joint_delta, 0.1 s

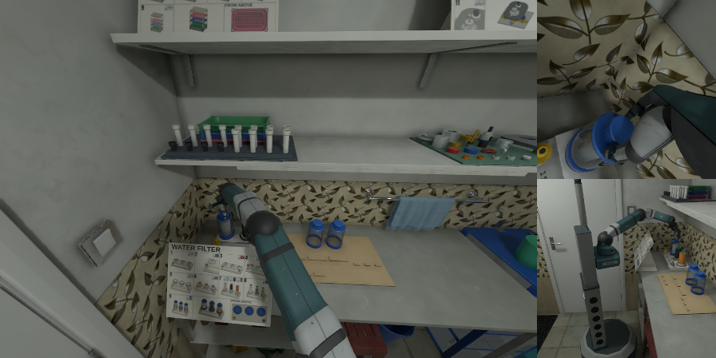R joints -13 60 49 33 0, 811 184 197, 0 0 -100, 98 21 0, 34, tips 17 12 125, 14 79 126, 7 44 69. Torso joints 731. Base. Camera 27 149 847, 83 -23 -50, -27 -96 0

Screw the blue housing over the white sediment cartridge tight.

R500500499501500497t481503500i517497500m500500499 B500500500
